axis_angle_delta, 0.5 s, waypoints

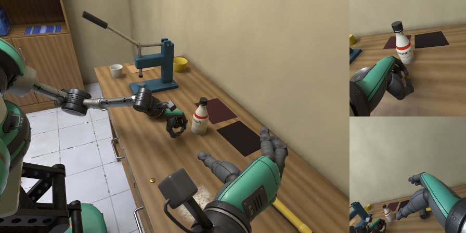R 515 -359 1188, 38 87 -32, 90 -25 36, 96, tips 15 -12 123, 21 106 124, 4 106 125, -13 107 122, -28 104 102. L 596 -24 889, 18 -36 -92, -89 -46 1, 6, tips 18 -31 106, 18 -60 108, 6 -44 66, -10 -41 59, -21 -41 53. Camera 299 -540 1454, 36 69 -63, 91 -42 5

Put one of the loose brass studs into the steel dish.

right position: 0.0 0.0 0.0
left position: -1.0 11.2 1.3; rotation: 0.37 0.29 0.88 15.1; gripper: 0.0; thumb: 0.0 -0.3 -0.2; index: 0.1 0.4 -0.2; middle: 0.0 0.0 0.0; ring: -0.1 -0.2 -0.1; little: 0.0 0.0 0.0
